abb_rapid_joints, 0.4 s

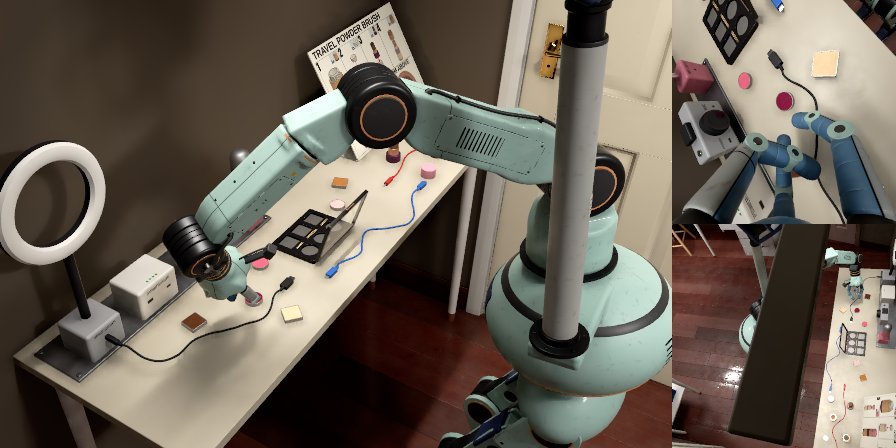R joints -45 55 71 144 -72 135, 462 304 208, 15 -55 -82, -27 78 -57, 28, tips 0 28 102, 16 9 146, -17 9 146. Torso joints 285. Base. Camera -201 1034 1084, 42 -68 -60, -85 -53 0
MoveAbsJ [-44.5,54.7,71.3,143.5,-72.2,135.3], vmax, fine, tool0;
g_MoveTo 28.2;
Set_thumb [0.0,28.1,102.5];
Set_index [16.5,9.3,146.4];
Set_middle [-16.8,9.5,146.4];
Set_torso [285.1];
Set_base [0.0,0.0,0.0];

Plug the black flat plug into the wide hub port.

MoveAbsJ [-40.4,57.3,70.5,148.3,-81.8,149.7], vmax, fine, tool0;
g_MoveTo 28.0;
Set_thumb [0.0,28.0,102.5];
Set_index [16.7,9.3,146.5];
Set_middle [-16.7,9.5,146.5];
Set_base [0.1,0.0,0.0];
